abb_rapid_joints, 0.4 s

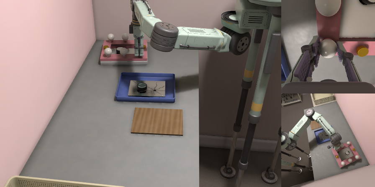R joints -40 104 85 111 -105 -90 -79, 663 -134 72, 0 0 -100, 13 -99 0, 35. Torso joints 580. Base. Camera 433 1373 860, 12 -81 -57, -99 -14 -2
MoveAbsJ [-40.0,104.1,84.7,110.8,-104.9,-89.6,-78.7], vmax, fine, tool0;
g_MoveTo 35.5;
Set_torso [580.3];
Set_base [0.0,0.0,0.0];

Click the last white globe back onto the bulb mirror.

MoveAbsJ [-39.6,102.4,87.6,111.3,-102.4,-87.5,-79.0], vmax, fine, tool0;
g_MoveTo 26.0;
Set_base [-0.1,0.0,0.0];
